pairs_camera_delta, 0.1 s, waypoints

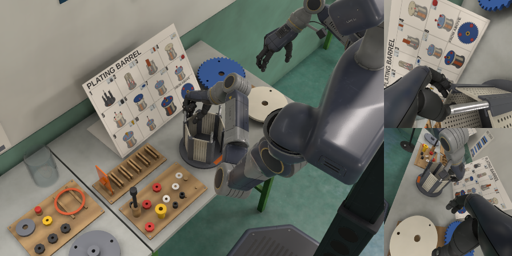R 282 -221 1579, -2 62 78, -91 30 -27, 84, tips 15 -3 124, 24 96 125, 6 96 125, -10 40 66, -21 39 60. L 1 -36 1578, -37 78 51, 62 61 -50, 15, tips 15 -32 125, 24 -61 125, 6 -62 125, -10 -41 62, -22 -40 56. Base. Camera 1331, 2 -62 -78

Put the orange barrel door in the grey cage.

R: position x=+0 y=+0 z=+0 rotation rx=+0.0 ry=+0.2 rz=+0.2 grip=+1 thumb thumb_x=+0 thumb_y=+0 thumb_z=+0 index index_x=+0 index_y=+0 index_z=+0 middle middle_x=+0 middle_y=+0 middle_z=+0 little little_x=+0 little_y=+0 little_z=+0 | L: position x=+1 y=-10 z=-13 grip=+1 thumb thumb_x=+0 thumb_y=+0 thumb_z=+0 index index_x=+0 index_y=-1 index_z=+0 middle middle_x=+0 middle_y=-1 middle_z=+1 ring ring_x=+0 ring_y=+0 ring_z=+2 little little_x=+0 little_y=-1 little_z=+1 | base forward=+0 left=+0 turn_left=+0.0
